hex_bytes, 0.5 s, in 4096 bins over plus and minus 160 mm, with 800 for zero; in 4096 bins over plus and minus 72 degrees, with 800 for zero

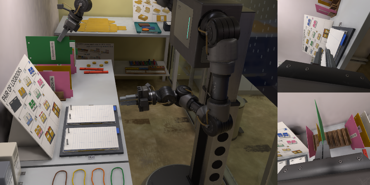R -370 480 1488, -57 82 -7, -12 0 99, 1. L -42 685 1242, -98 10 -14, 9 100 2, 14. Base. Camera 1616, 2 46 89, 100 -5 0

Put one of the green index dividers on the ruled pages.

75F4C35B77AB7F5876FF493E5D98CB7E184C608D79800800800
